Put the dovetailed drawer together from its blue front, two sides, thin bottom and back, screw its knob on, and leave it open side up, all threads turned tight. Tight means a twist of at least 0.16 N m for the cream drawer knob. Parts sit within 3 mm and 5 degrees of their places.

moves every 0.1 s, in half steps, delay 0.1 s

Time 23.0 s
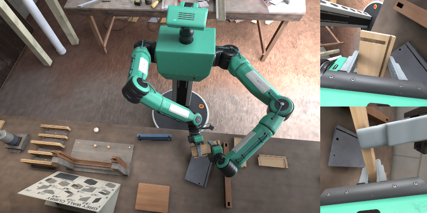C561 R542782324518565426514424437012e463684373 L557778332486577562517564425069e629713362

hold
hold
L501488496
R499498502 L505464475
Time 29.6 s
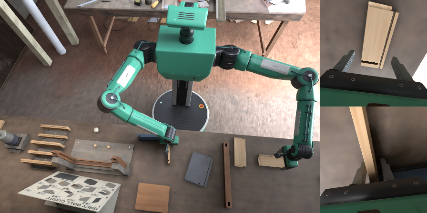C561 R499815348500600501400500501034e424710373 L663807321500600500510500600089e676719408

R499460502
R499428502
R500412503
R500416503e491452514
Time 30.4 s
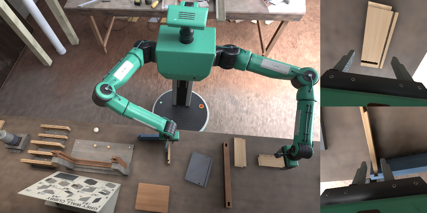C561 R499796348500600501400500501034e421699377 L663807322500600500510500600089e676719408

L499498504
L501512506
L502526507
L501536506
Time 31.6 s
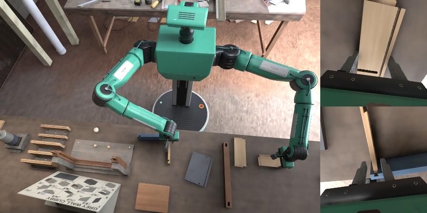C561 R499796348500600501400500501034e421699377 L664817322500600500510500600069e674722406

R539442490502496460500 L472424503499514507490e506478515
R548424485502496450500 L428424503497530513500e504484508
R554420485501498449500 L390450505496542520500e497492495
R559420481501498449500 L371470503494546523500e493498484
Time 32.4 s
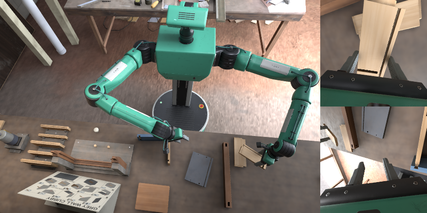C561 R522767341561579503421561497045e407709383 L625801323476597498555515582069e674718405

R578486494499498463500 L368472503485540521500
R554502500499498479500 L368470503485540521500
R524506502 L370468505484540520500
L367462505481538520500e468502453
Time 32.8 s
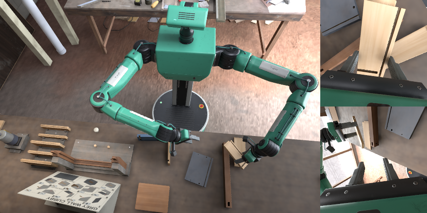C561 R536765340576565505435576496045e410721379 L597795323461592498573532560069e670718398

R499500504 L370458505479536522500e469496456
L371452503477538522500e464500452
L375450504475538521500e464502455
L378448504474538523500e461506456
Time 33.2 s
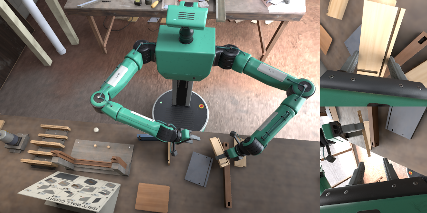C561 R536765340576565504436576496045e411721379 L569786323447585497580551531069e664718389

Re498506499 L388446504471538523500e465508461
L431460503480524515500e477510474
L475484503492508506500e489506491
R499502504
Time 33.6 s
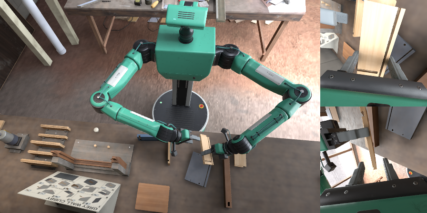C561 R536764340576565504436576496045e411720379 L550777323436577497577564504069e657718382

hold
hold
hold
L499498504
R497498503 L502498504
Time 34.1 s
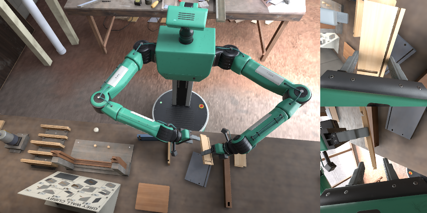C561 R536765340576565504436576496045e411721379 L551778323436576497576564504069e657719382

hold
hold
hold
R528520507
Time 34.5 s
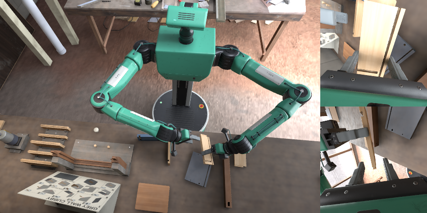C561 R536765340576565504435576496045e411721379 L551778323436576497576564504069e658719382

R556542510500500497500e546518475
R565548509
R556540507498500499500
R548536508
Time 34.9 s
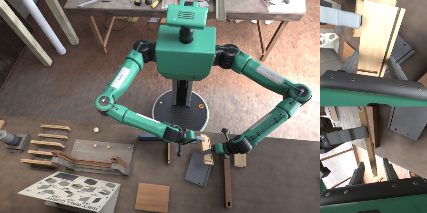C561 R545772341577564505436577496045e418724375 L551778323436577497576564504069e658718382

R539530506
R526522503
R515512504500500500460
R505504504500500500460
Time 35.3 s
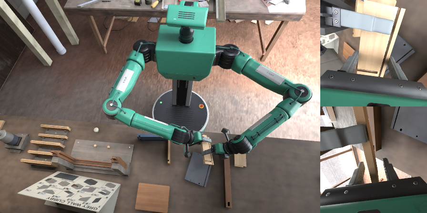C561 R554779342577564504436577496045e426727372 L551778323436577497576564504069e658718382

R500500503500500500460
R499498502500500500480
hold
hold
L497498503500500500523
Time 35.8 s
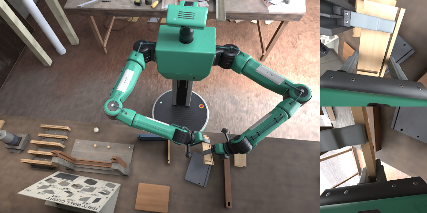C561 R555780342577564505436577496012e427728372 L551778323436577497576564505069e658718382

hold
hold
hold
L500494503
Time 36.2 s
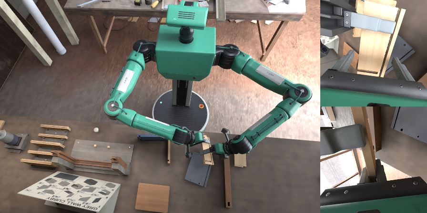C561 R555780342577564505436577496012e427728372 L551778323436577497576564505092e657718382

L516476503
R495500503499500502500 L530460504
R472506503498500509500 L535458505
R442514502499502517500 L527464504
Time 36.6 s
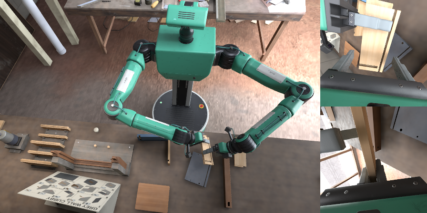C561 R554780342576565505435576496012e427727372 L556773323436577497576564505092e660717384

R410520499501502524500e460464514 L512478502
R386524497500502528500e452462520 L500492503
R376518497500500528500e443458528
R373512500500500528500e448462529
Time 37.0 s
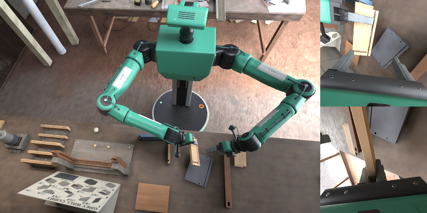C561 R534785341563577503423563497012e418720375 L558769323436577497576564505092e662716387

R375510501500502528500e447464534
R373502500499502530500
R375500501500502528500
R373496500500502528500
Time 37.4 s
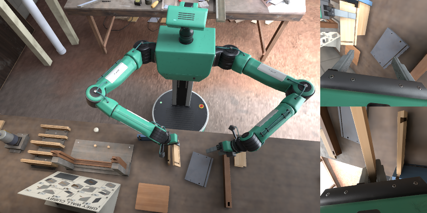C561 R508787341546589502411546498012e406712383 L558769324436577497576564505092e662717387

R374492503500502528500e458466538
R373488504499502530500e459464541
R374486506499502530500e460468542
R374486508500502528500e467468540
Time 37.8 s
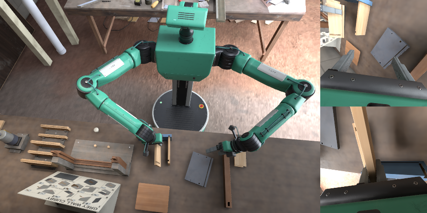C561 R481786341527596501404527499012e396705392 L558769324436577497576564505092e662717387

R372488511499502530500
R382496518499502530500
R413524527500500526500
R448550532500500518500
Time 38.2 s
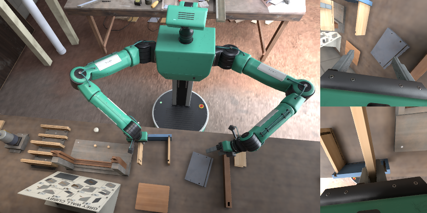C561 R456785343507600500400507501012e388699402 L558769324436577497576564505092e662717387

R477542525500500510500
hold
hold
hold
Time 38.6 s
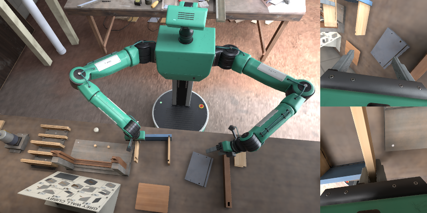C561 R451792347501600500400501501012e386701403 L558769323436577497576564505092e662717387

hold
hold
R500498500
R503498500
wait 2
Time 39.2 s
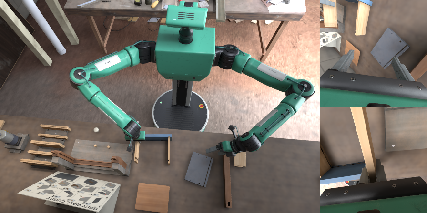C561 R452792347501600500400501501012e386701403 L558769324436577497576564505092e662717387

R499498502
hold
R499502504
R502508510
R502514510e505500494
R501516508
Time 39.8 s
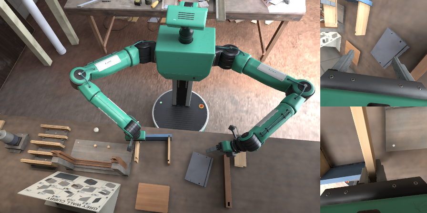C561 R452793347501600500400501501012e386701403 L558769324436577497576564505092e662717387

R501516508
R499516507
R499512504
R500510503
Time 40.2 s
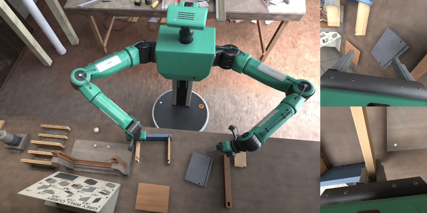C561 R452797349501600500400501501012e386702402 L558769324436577497576564505092e662717387

R500512503
R499514502
R499510502
R500504503
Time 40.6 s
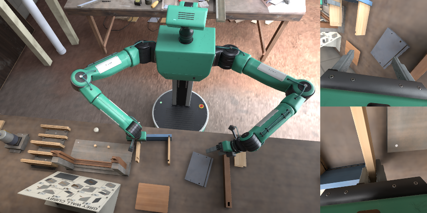C561 R452799349501600500400501501012e386704402 L558769324436577497576564505092e662717387

hold
hold
R500516500
R500534500
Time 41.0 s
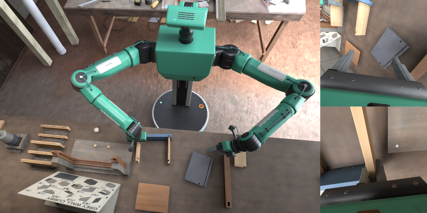C561 R452800349501600500400501501012e386704401 L558769324436577497576564505092e662717387

R499542502e506534487
R500542503e498546493
R500538503
R499530502
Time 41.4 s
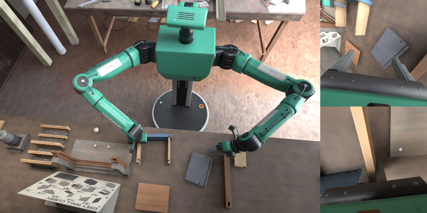C561 R452809348501600500400501501012e387711400 L558769323436577497576564505092e662717387

R500520500
R500512503
R500506503
R500506503
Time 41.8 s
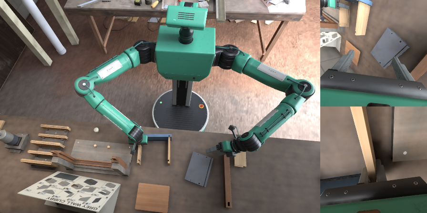C561 R452814348501600500400501501012e387714399 L558769324436577497576564505092e662717387

hold
hold
R499502502500500500522
R499498502
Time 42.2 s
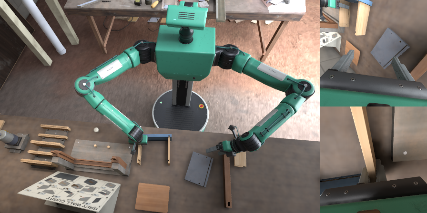C561 R452814348501600500400501501012e387714399 L558769324436577497576564505092e662717387

hold
R500490503
R500462503
R500430503
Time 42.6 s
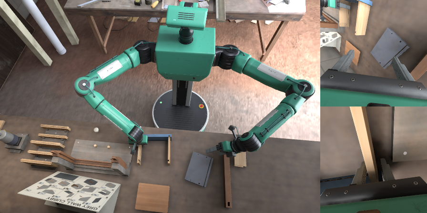C561 R452814348501600500400501501034e387714399 L558769323436577497576564505092e662717387

R500414503
R502416504500506500516e497458513
R518418507500536500500
R534426515500568500500
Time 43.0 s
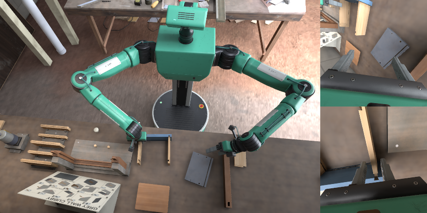C561 R452798349501600499400501502044e385706403 L558769324436577497576564505092e662717387

R546440520500588500500
R552456522500594500500e525468482
R555470524501598498500e529470477
R557478526500598497500e529476477
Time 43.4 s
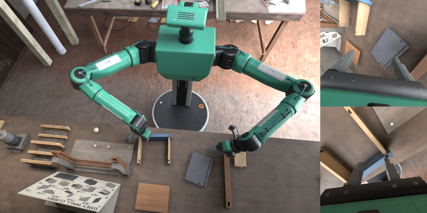C561 R461785352500600499418500558050e388699401 L558769324436577497576564505092e662717387

R554488526498598499500e530480476
R549502525500596500500e534488471
R537530518500576500500e531504468
R522554511500552500500e525520469
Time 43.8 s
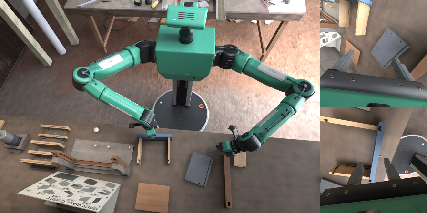C561 R473783357500600499476501597050e395694396 L558769324436577497576564505092e662717387

R508542506500526497500e511518483
Re504508495
hold
R499498502500500500500
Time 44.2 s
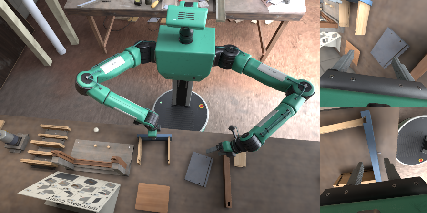C561 R476791359501600500500500600050e398696393 L558769323436577497576564505092e662717387

R499498502
R499502502
R499514504
R498528506
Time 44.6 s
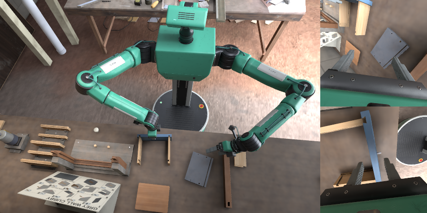C561 R476791359501600500500500600050e398696393 L558769323436577497576564505092e662717387

R496540505500498503500
R497544503
R500534503500500500500
R500520503
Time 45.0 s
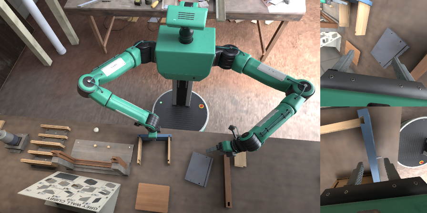C561 R475799359499600500500500600050e399701390 L558769324436577497576564505092e662717387

R499508502
R499502502500500500460
R499500502500500500460
R499500502500500500460
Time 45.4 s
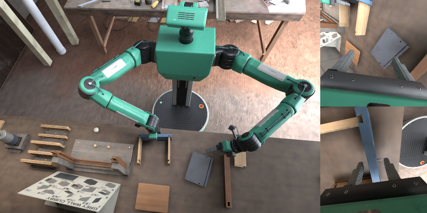C561 R476801359500600500500500600040e399702389 L558769324436577497576564505092e662717387

hold
R499494502 L494502501494502501518
R497470503 L470516489465512495500
R497442503498496499500 L443528474436524489500e473496470
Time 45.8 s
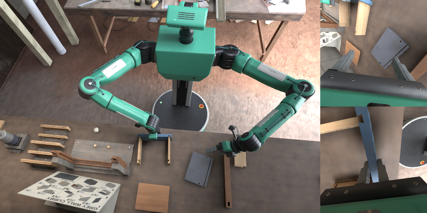C561 R476801359500600501500499600018e399702389 L558770323436576496576564503097e662717387

R491426505497480495500e478466531 L433528471432526486500
R481424510496466489500e459472547 L435524472439522486500
R474428513496458486500e449484556 L437520477446518484500
R469438516496456486500e446496559 L441518478453516482500
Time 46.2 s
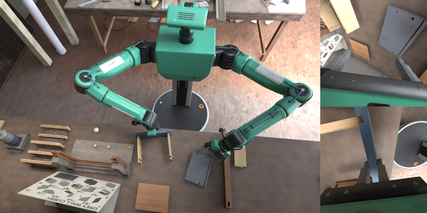C561 R474788360504600500486501599018e394696396 L545776317440575473579550463110e656715380

R466440513493454486500e447500562 L444514477456514482500e450512460
R466442513492454488500e452502562 L447514477458514481500
R465440515490454487500 L444514477454514478500
R466436516490454487500 L439510473450516472500
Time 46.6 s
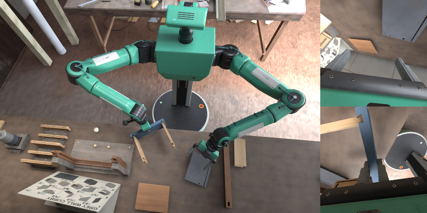C561 R467777362513599499458507590018e382696410 L535779312445571457578526444110e646717371

R466432516487454487500 L426508471445516466500
R465430515487454487500 L415508464439516455500e389518440
R465428515487456487500 L402506459432518444500e357506438
R465424515486456489500e474510557 L392502455428516433500e331492442
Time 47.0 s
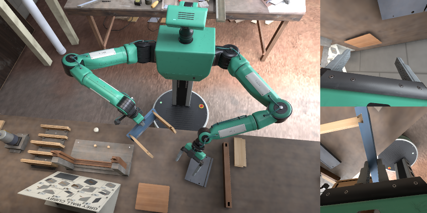C561 R459762366525597497428520566018e373698425 L518782305456562435570478432110e628721361

R467422515485458487500e478508552 L392500455428512423500e308482457
R470418514485460487500e482504547 L395496458432506419500e297480474
R473420517483460489500e486508540 L407512462439500417500e298496498
R477422512482462490500e489508532 L424528469448496421500e317518513
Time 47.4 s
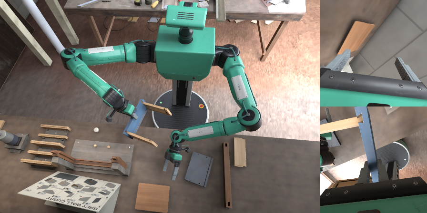C561 R451746368534594496414533538018e368700437 L494783294476540411534418454110e590718351

R485438509485468490500e494504521 L457552483466496447500e385558514
R493460505488478493500 L489570494488496477500e456584510
R503480503493488496500 L510552498
R506490502498496499500 L508518499498500499500
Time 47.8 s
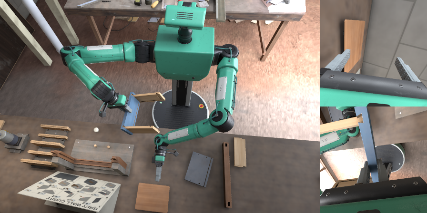C561 R447733370541591495410542513018e366701442 L483794290491523403498403477110e565728353

hold
hold
hold
L503498503
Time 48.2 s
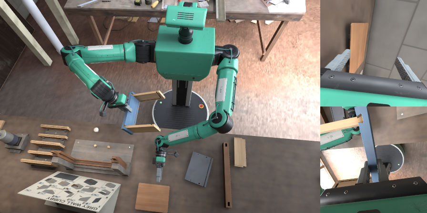C561 R447732370542591495410542511018e366702443 L484796290491522403498402478110e565730353

L506498502
R506496502 L507498501
hold
hold
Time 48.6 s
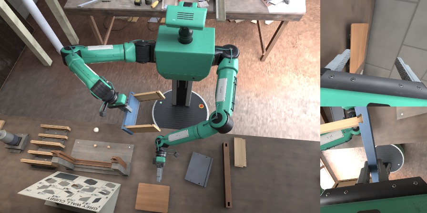C561 R447733370542591495410542511018e366702442 L484796290491522403498403478110e565730353

L503496503
hold
L503502500
L499516492500502500500
L495526483
R503498503500500497500 L498522480
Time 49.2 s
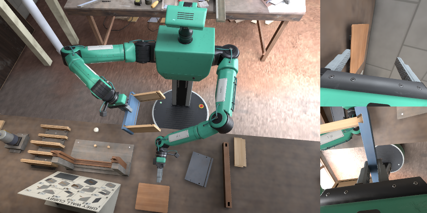C561 R447733370542591495410542511018e366702442 L484798289490522403497403478110e565732353

L500514482
R503496503 L500506482
L498500480e502518504
L499498479e505522504
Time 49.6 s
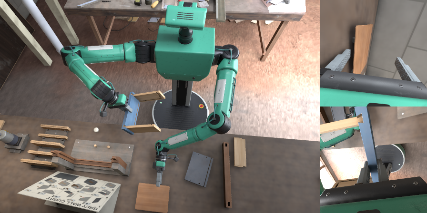C561 R447733370542590495410543511018e366702443 L483802284490522403497403478110e563735354

L499500479e502520504
L501498480
L501498483
L500498487
